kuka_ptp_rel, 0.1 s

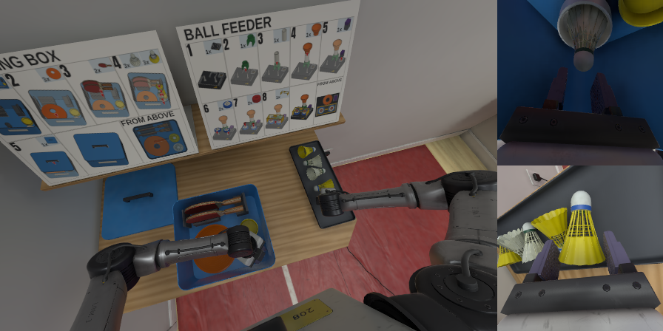R joints 29 66 -91 116 15 -77 7, 268 -408 871, 19 -44 -88, -91 27 -33, 63. L joints 42 18 -102 113 55 -68 -44, 174 -41 910, -33 -26 -91, 61 -79 0, 36. Torso joints 530. Base. Head -21 67. Camera 215 -21 1655, 37 -14 -92, -35 -94 0

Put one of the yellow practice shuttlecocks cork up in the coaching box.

R: PTP_REL {A1 0.31, A2 1.89, A3 1.81, A4 3.35, A5 3.24, A6 0.37, A7 2.41}
R: GRIP(62.7)
L: PTP_REL {A1 1.03, A2 0.40, A3 1.09, A4 2.69, A5 0.60, A6 -1.46, A7 1.81}
